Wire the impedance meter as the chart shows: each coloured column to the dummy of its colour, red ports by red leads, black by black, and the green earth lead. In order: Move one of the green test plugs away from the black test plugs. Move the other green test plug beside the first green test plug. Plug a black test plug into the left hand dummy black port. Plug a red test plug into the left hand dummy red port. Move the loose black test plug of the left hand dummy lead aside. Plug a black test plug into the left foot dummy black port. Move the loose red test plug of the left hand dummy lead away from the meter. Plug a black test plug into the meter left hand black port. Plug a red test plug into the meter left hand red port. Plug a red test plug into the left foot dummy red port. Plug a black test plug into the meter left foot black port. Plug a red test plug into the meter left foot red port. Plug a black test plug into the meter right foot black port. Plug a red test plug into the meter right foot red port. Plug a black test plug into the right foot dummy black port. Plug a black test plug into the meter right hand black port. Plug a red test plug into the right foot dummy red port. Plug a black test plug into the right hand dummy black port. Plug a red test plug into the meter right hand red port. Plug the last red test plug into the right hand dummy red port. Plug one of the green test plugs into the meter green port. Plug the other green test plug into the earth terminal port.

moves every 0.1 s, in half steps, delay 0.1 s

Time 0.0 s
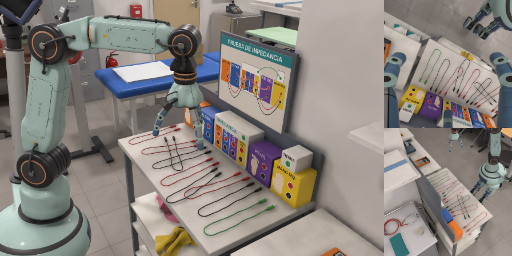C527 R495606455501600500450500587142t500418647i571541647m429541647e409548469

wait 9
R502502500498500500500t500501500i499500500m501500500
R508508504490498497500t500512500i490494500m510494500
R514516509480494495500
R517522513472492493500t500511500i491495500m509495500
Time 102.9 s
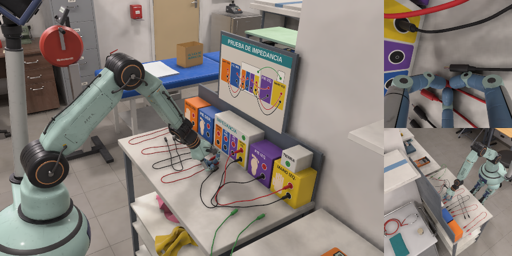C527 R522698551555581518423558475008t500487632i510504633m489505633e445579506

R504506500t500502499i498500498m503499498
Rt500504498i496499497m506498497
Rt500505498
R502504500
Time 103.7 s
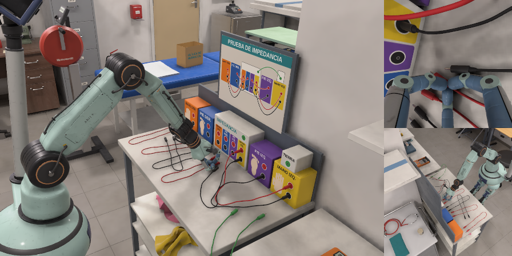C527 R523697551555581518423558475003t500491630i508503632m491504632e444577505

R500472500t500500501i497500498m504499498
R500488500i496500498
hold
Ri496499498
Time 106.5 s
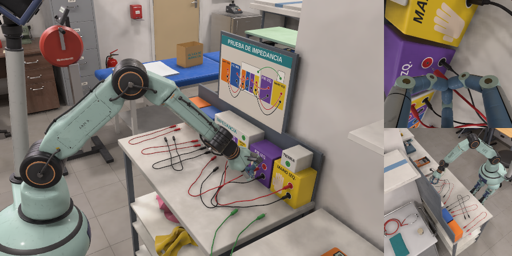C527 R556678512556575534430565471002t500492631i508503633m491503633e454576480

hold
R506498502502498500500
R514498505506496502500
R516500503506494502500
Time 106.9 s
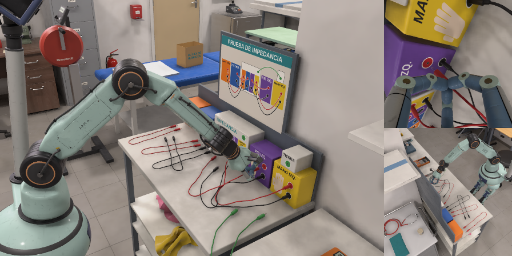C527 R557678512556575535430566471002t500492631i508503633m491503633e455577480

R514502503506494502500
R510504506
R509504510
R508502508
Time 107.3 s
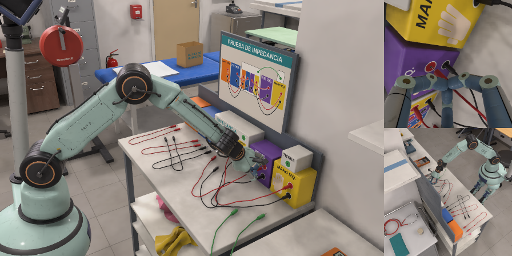C527 R560679514554575539430566471002t500492631i508503633m491503633e457579480

R506500504
hold
hold
hold
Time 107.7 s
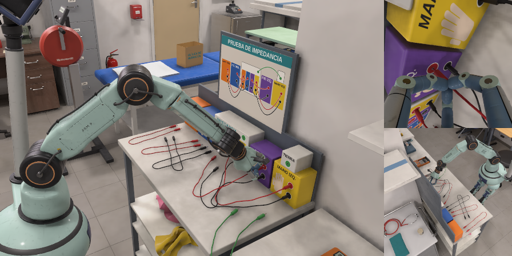C527 R561679514554575540430566471002t500492631i508503633m491504633e458580480

R508500504
R516500509t500502499i494498496m507498496
R519502511i493497496
R519500513i493497495m507497495
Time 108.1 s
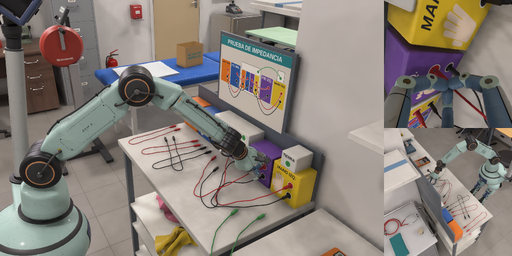C527 R563679515554575540430565471001t500493630i508505633m491505633e459581480

R519500511
R518502509
R510502504
R506502502
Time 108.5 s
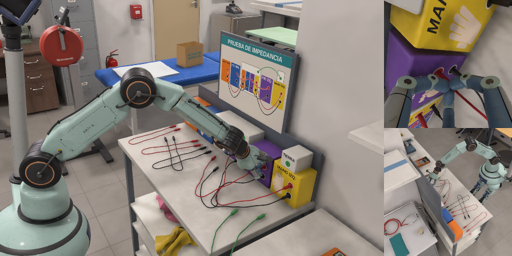C527 R564679517553575540430566471002t500494630i508506633m491507633e460583481

R500502500
R496502496
hold
Ri493497496m506496496
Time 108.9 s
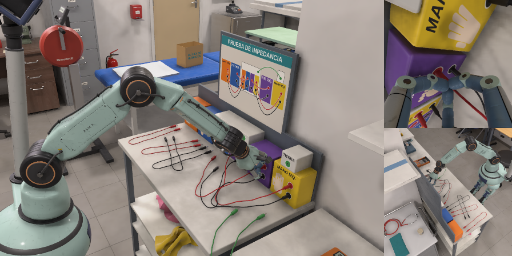C527 R564679516554574540430566471001t500493630i508504633m491505633e459582480

Rt500500501i494498497m506497497
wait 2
Rt500498500i497499497m503499497
Rt500494501i502502498m499502498
Rt500492502i505504499m496504499
Rt500492502i506505500m495504500
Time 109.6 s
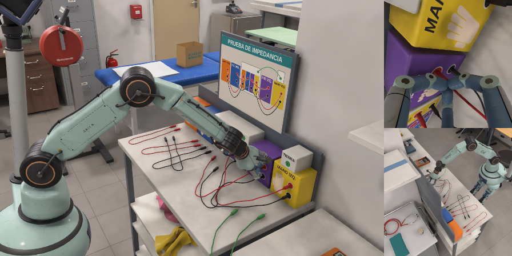C527 R564679516554574540430566471006t500489631i509505632m490505632e459582480

hold
Rt500498500
Ri501500500
R496498500t500501500
R484488491
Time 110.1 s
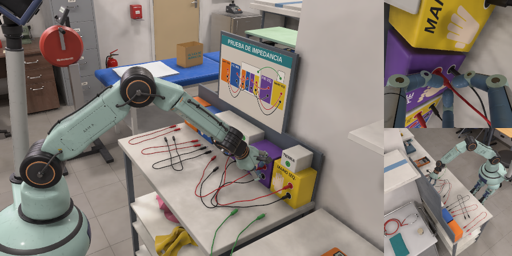C527 R564679516554574540430566471017t500483632i514508633m486508633e459582480

R473476483500498500500
R465470476
R465474478
R479486487
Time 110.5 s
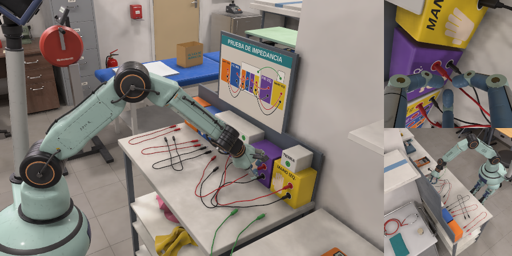C527 R558674512554574540431566470016t500484633i514508633m486508633e453574478

R494496496
hold
hold
R475502519494492502500t500505500i495498500m505497500
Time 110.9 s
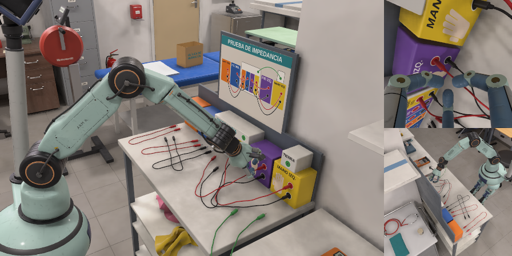C527 R556673511553574540431566470016t500484633i514508633m486508633e453574478

R448506539490482501500t500502499i497499498m503498498
R431512553488476501500t500504500i496498500m504498500
R427520556488476503500t500501499i498499499m502499498
R425530556488474503500t500503498i496497497m504497497
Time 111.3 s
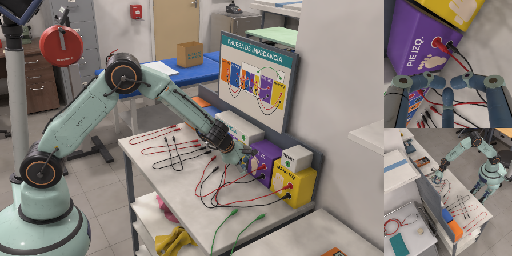C527 R545675519548578541435562457009t500488632i511506632m489506632e448570482

R425538556488472503500t500501500i499499500m501499500
R427544552488474505500t500502499i497498499m503498499
R431548551488474505500t500499501i501501501m499501501
R440548543490476505500i501501501m499501501
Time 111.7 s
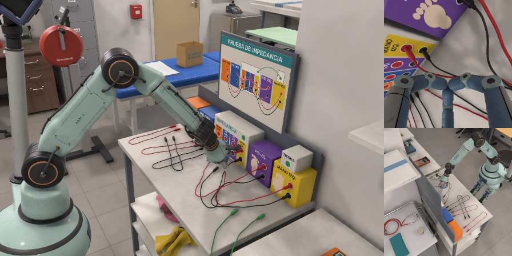C527 R528683531537583542444556439003t500490631i508505631m492505631e446570487

R450544536492480506500
R471526519t500500501
hold
Ri500500501
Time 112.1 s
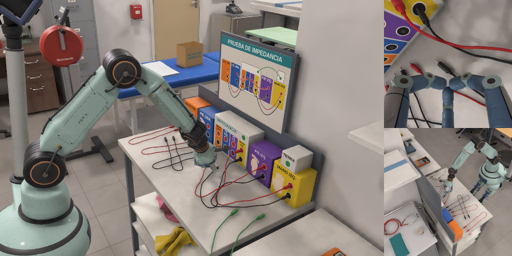C527 R519691537530586541450551430006t500489632i509506632m491506632e446571490

R500500500
R502502502t500494500i506503501m494503501
R508508508t500493500i506503500
R513514513502498500500
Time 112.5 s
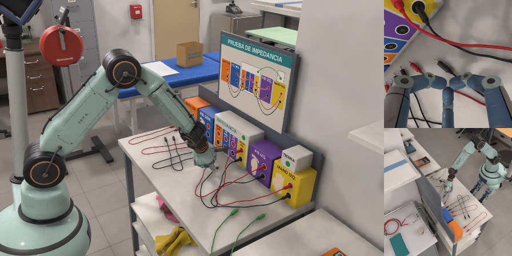C527 R519691538530586541449551431011t500486633i512507633m488507632e447572491

R515520515
R513522513502500500500m499501500
R511522511502500498500
R508520506
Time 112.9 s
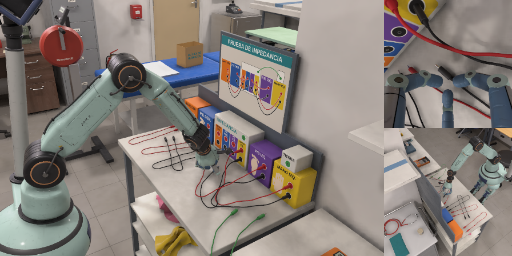C527 R522695541530585543450552431019t500482633i515509633m485509633e451576492

R504518504
R502516502
hold
hold
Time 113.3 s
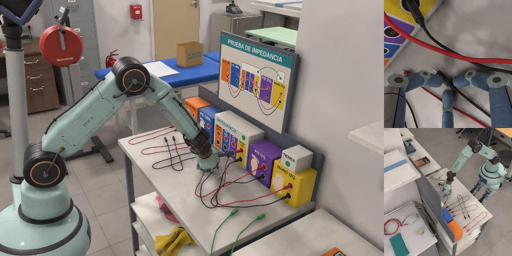C527 R523698541530585543450552431019t500482633i515508632m485508632e452578493

R502506502i500502500
Rm500502501
Rt500505500i496499501m504499501
Ri496499501
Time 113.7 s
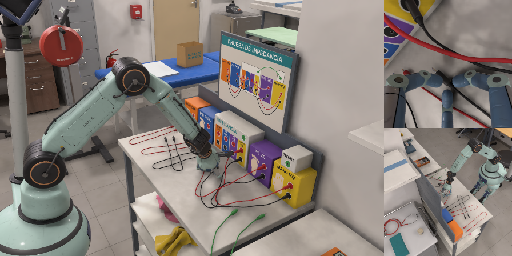C527 R523698541530585543450552431019t500482633i515508632m485507632e452578493

Rt500505500m504499500
Rt500499500i495498500m505499500
Rt500499500i495498500m505499500
Ri495497499m505499500
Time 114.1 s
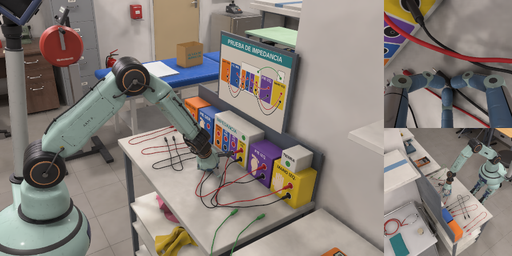C527 R523698541530585543450553431010t500486632i511506633m489505632e452578493

Ri500501499m505499500
Ri498499498m502501499
Rt500503499i495498497m505499497
Rt500504498i494497496m505499496
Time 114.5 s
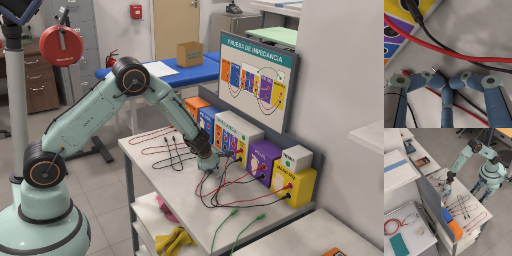C527 R523699541530585543450553431008t500485632i510505633m491504633e452578493

Ri494497497
R502498500
R502490500i494497496m506498496
R502474500i493497496
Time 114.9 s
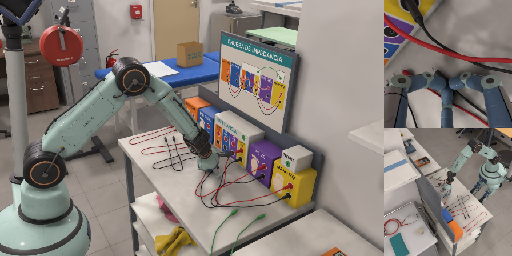C527 R523698541530585543450552431005t500488631i509504633m491503632e452578493

R500462500i495498497m505499497
R500470500
hold
hold
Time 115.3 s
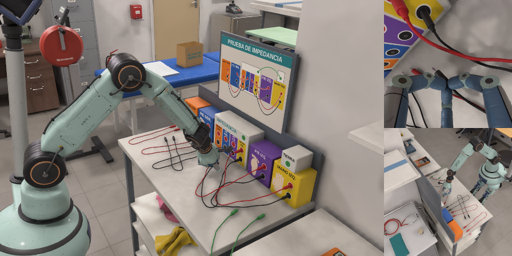C527 R523692541531585543450553431005t500488630i509504633m491503632e449575492

R500500500
R500498504498504498500
R507492520495520488500
R516488539491538478500
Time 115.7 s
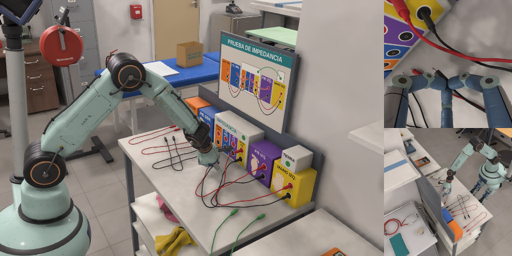C527 R524692542533585541449553432005t500488630i509504633m491503632e448574494

R518488549493544474500
R522490549497542474500i494498497m506499497
R528496543499532480500t500501500i494498496m507498496
R528502535501522488500t500502500i493498496
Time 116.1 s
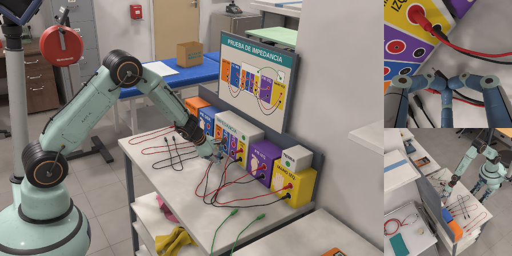C527 R529689551558578525441561447005t500488630i509503633m491503633e445576503

R517504519500512494500t500501500i494498496m506499496
Ri495499497m505499497
R502498500500500498500
hold
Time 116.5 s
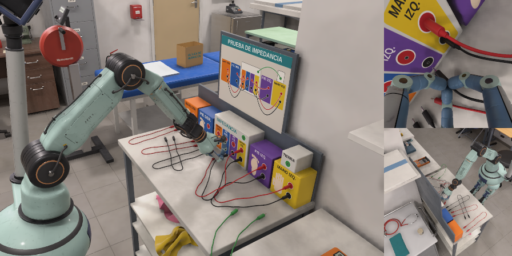C527 R532690555562576520440563451004t500489630i509503633m491503633e445579506

Rt500500501
hold
R504500502
R510498504m506499497
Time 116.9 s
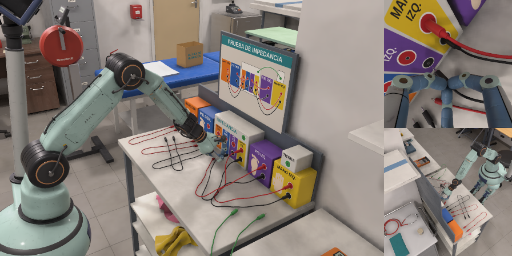C527 R532690555562575520440563451004t500489631i509503633m491503633e445579506

R514498507i494498497
R514498507498500500500
R512502507t500501500
R510506508
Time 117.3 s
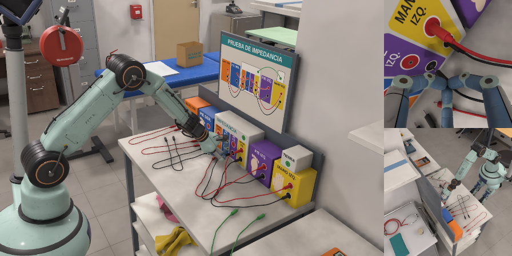C527 R535690556562576520440563450004t500489631i509503633m491503633e446580506

R508504506
R506498504m506498496
R504498502
Rt500501500i493497496m507497496
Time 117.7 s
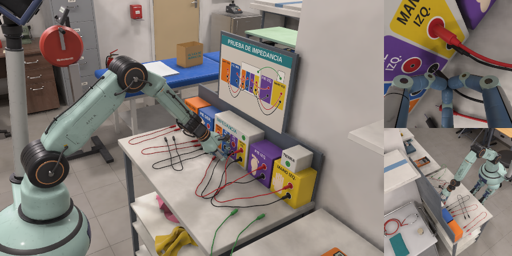C527 R536690557562576520440562450004t500489631i509504634m491504634e447581507

Ri493497495m507497495
Rt500502499i492496494m508497494
hold
R508500504
R514500509500500498500m508497495
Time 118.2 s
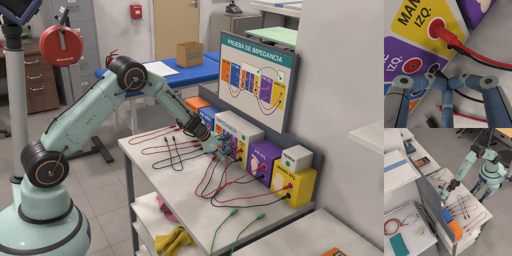C527 R536690557562576520440562450004t500490631i509504634m491504634e447582507

R516500509
R517498511
R519500511m508496495
R516502509i492496495
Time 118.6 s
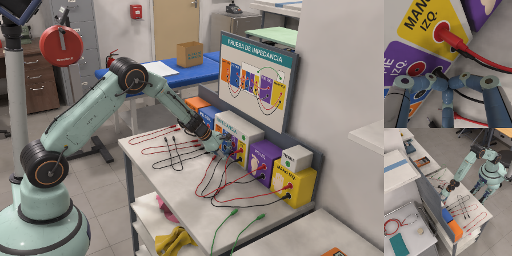C527 R538690558563575519440563450003t500491630i509505633m491505633e448583508

R512502507
R506502502
R502504500
R498504498i492495495
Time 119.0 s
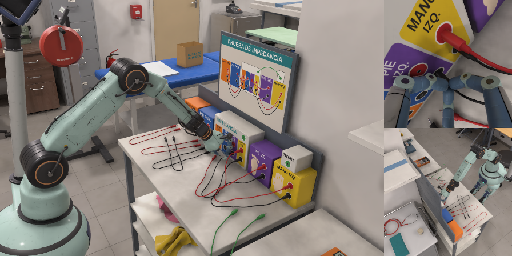C527 R538690558563575519440563450003t500491630i509505633m491505633e448583508

R498502498
hold
hold
Rt500500501i493498496m507498496
Rt500497501i498501497m502501497
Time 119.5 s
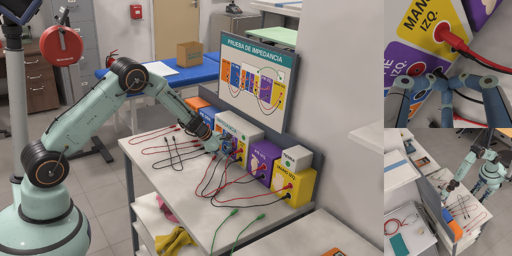C527 R538690558563575520440563450002t500491630i509503633m491503633e448583508

Rt500494503i503504499m497504499
Rt500493502i505505499m495505499
Rt500493503i506505500
Rt500497501
Ri502501500
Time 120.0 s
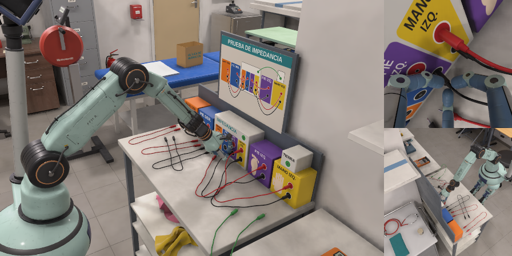C527 R538690558563575520440563450016t500484633i514508632m486508632e448583507

hold
R490494497
R474484491
R463474484
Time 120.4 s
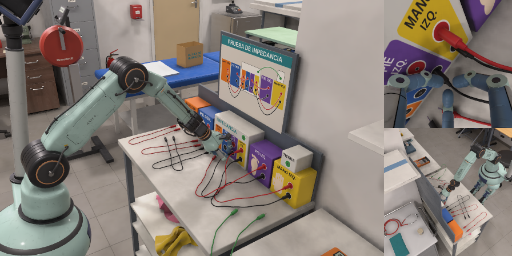C527 R535689557563575520440563450017t500483633i514508632m486508632e446580507

R459472482
R469478486
hold
hold
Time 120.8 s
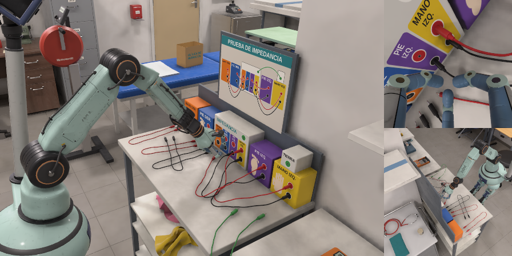C527 R529684554563575520441563450017t500483633i514508632m486508632e442574504

R500502500
hold
R494502504502492504500t500506500i496498500m504498500
R485508511507474512500
